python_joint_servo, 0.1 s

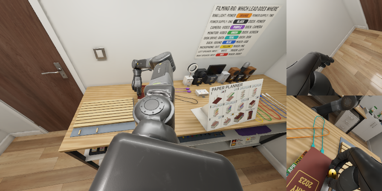R joints 77 94 -106 57 -50 97 34, 170 -649 87, 0 1 -100, -21 98 1, 17, tips 15 30 124, 24 63 125, 6 63 125, -10 42 57, -22 41 52. L joints 29 119 20 116 120 -86 33, 271 340 515, 0 0 -100, -100 0 0, 96, tips 15 12 123, 21 -106 124, 4 -106 125, -13 -107 122, -28 -104 102. Torso joints 344. Base. Head -77 44. Camera 12 -82 620, 15 -70 -69, -97 -22 1
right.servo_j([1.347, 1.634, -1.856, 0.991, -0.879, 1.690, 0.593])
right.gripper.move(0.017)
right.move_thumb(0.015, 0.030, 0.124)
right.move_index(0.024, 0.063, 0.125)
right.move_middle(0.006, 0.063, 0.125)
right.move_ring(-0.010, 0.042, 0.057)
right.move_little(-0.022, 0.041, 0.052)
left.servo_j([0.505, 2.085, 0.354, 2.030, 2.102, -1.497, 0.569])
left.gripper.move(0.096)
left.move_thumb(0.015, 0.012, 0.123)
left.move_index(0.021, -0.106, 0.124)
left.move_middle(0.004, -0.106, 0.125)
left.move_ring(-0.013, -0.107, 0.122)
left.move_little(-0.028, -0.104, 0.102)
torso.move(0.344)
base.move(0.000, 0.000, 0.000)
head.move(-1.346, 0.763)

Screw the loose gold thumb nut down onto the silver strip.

right.servo_j([1.347, 1.636, -1.856, 0.995, -0.879, 1.689, 0.593])
right.gripper.move(0.002)
right.move_thumb(0.016, 0.036, 0.123)
right.move_index(0.023, 0.059, 0.125)
right.move_middle(0.006, 0.060, 0.124)
right.move_little(-0.022, 0.041, 0.053)
left.servo_j([0.506, 2.085, 0.354, 2.030, 2.102, -1.497, 0.569])
